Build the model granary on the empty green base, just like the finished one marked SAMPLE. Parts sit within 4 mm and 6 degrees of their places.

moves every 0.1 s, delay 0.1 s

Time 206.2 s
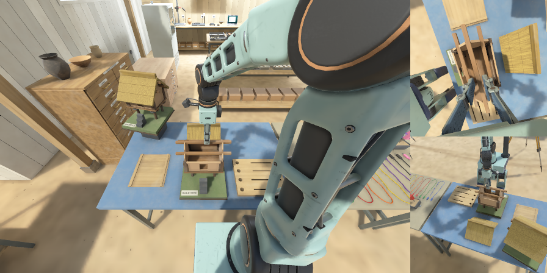C548 R496612352499600500499500600024e527505278 E500547

R498501531500500500503
R497512541
R496518546500500500505
R496521547
R496522546501500500503
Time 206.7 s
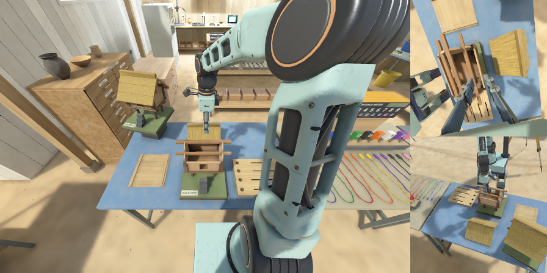C548 R495616372499600499499501600030e526514300 E500547

R497521546
R497521547501500500503
R496522547
R496522547
R496523546
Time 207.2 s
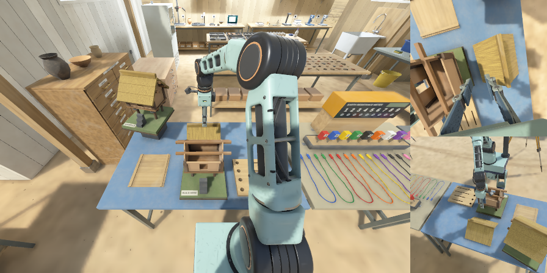C548 R493627397500600499499501600037e523532322 E500547

R497525545
R497527540
R497527532
R498523520
R499518508
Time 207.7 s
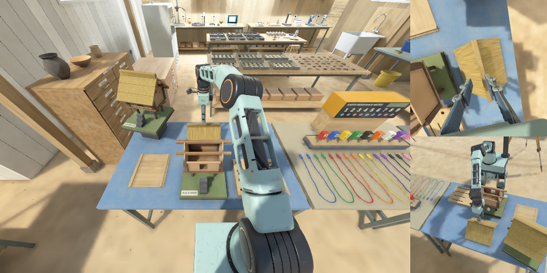C548 R491641418500600499499501600037e518556337 E500547

R500511502
R500506501
R500503500
hold
hold
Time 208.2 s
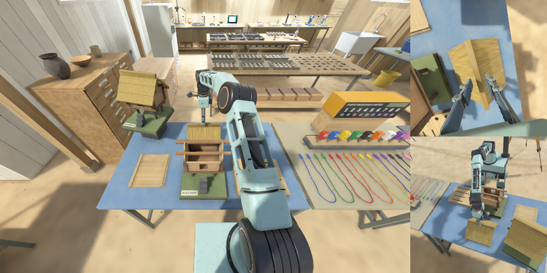C548 R491646419500600500499500600037e518557337 E500547

hold
hold
R499505500
R498511499
R498516499500500499500
R499518500
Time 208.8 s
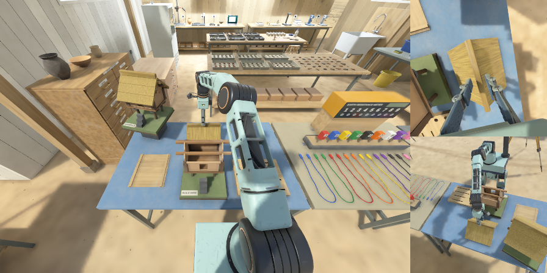C548 R491648419500600500499500600037e518557338 E500547

R500515500
R501510500
R500505500
hold
hold
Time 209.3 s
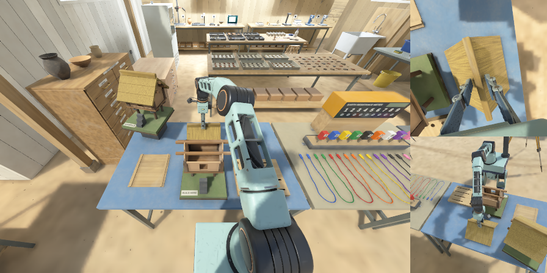C548 R491655419500600500499500600037e517560339 E500547

R500500500500500500463
hold
hold
hold
hold
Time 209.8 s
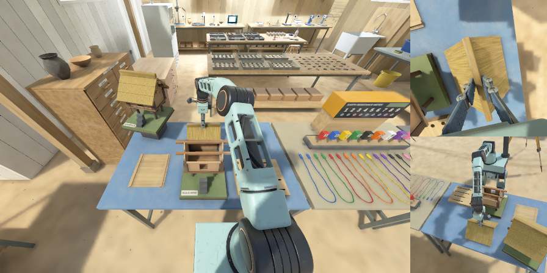C548 R491655419500600500499500600018e517560339 E500547

hold
hold
hold
R500491499
R500481497
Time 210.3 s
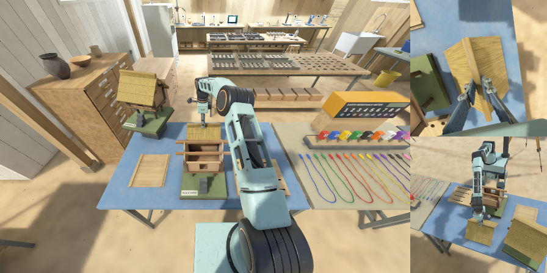C548 R491654418500600500499500600017e517559338 E500547

R500467493
R500456488
R500450485
R500449482
R501450481
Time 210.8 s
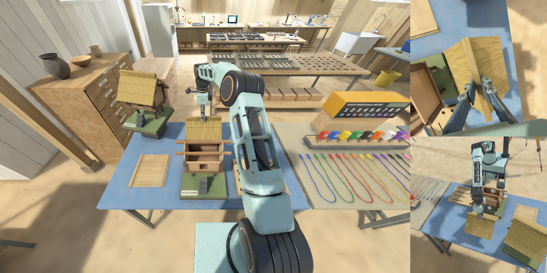C548 R491631412500600500499500600017e519543330 E500547

R501450481
R500451481
R500452480
R500456482
R500462483
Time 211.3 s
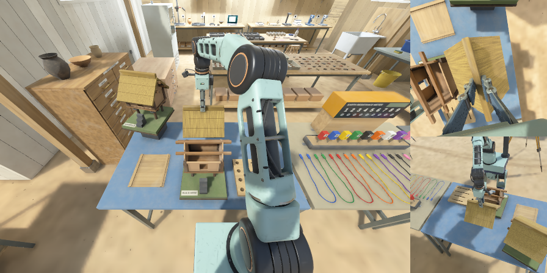C548 R491605402500600500499500600017e521529319 E500547

R500467482500501501500
R501470479
R501467472
R500465467
R500470466
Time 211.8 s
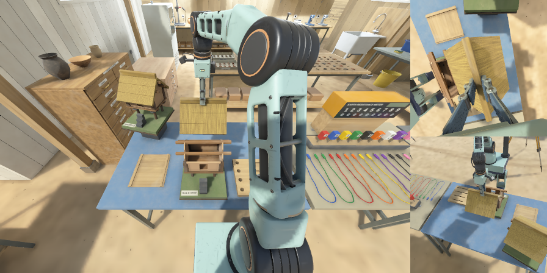C548 R491587388499600501500499600017e523518306 E500547

R501478468
R501489469
R500498467
R500508468499499500500
R500516470
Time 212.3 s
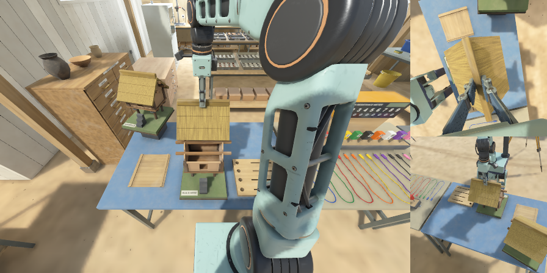C548 R491583371499600501499499600017e525508289 E500547

R501524467
R500529463
R500532465
R500532473
R500526485
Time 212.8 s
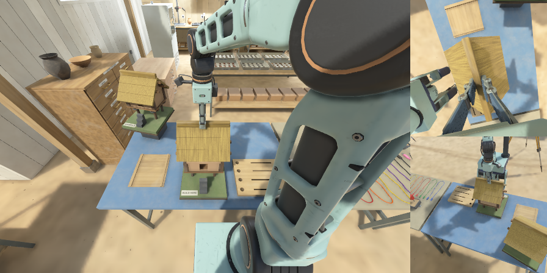C548 R492600353499600501499499600017e525504275 E500547

R500519494
R500512499499500500500
R500506500
R500502500
hold
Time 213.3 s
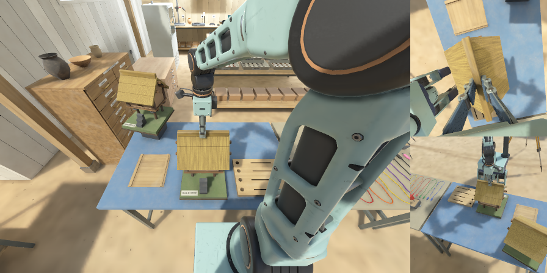C548 R492606351499600499499501600017e525504277 E500547

hold
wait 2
R500504499
R499509499
R499509499500499500500
R500506500
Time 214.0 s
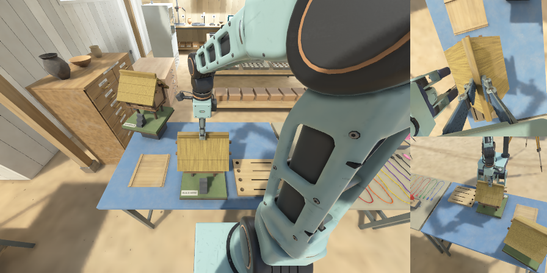C548 R492609351499600499499501600017e525505277 E500547

R500504500
R500504499
R500504499
R500503500
hold
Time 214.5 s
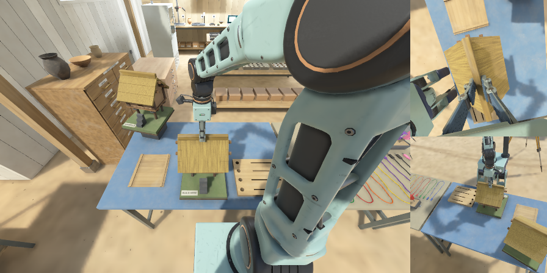C548 R491612351499600500498500600017e525505278 E500547

R500501500500500500500
hold
hold
R500501500500500500512
hold
hold
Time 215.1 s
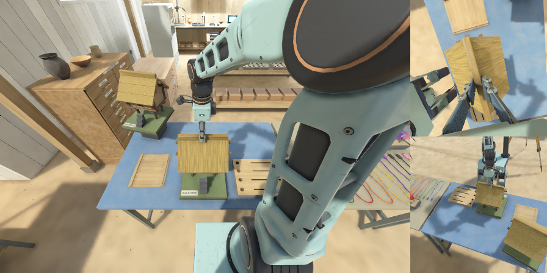C548 R491612351500600500499500600029e525505279 E500547

hold
hold
hold
R500493500
R500484500500500500515
R500475499
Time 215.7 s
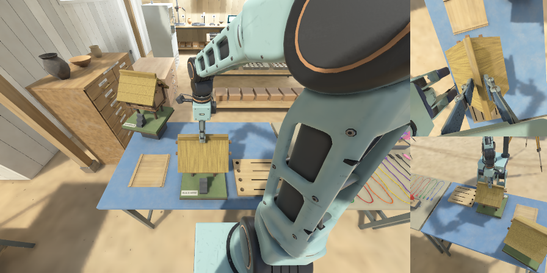C548 R491609351500600500499500600030e525505277 E500547

R500470499500500500540
R500467500
R500468500500500500540
R500474500499500500540
R500481500499500500540
